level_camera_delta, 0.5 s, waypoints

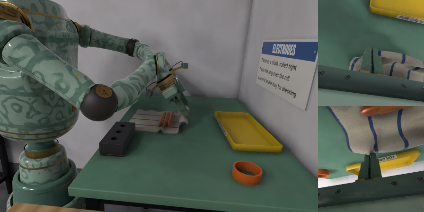R 106 254 736, 57 82 -4, 11 -2 99, 2. L 123 254 891, 58 81 -6, -11 0 -99, 2. Base. Camera 1184, 1 30 95, 100 -3 0

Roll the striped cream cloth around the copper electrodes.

R414506509499500501499 L413506510500500501499 B500500500
